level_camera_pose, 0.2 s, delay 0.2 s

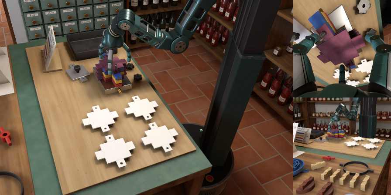R -108 740 1094, 0 100 0, 81 0 -58, 131, tips 0 -74 153, 64 37 153, -64 37 153. Base. Camera 856, 4 65 76, 100 -6 0
R473685524500600500581500442131t500500500i500500500m500500500 B500500500

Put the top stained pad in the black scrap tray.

R473686523500600500581500442104t500513500i491495500m513492500
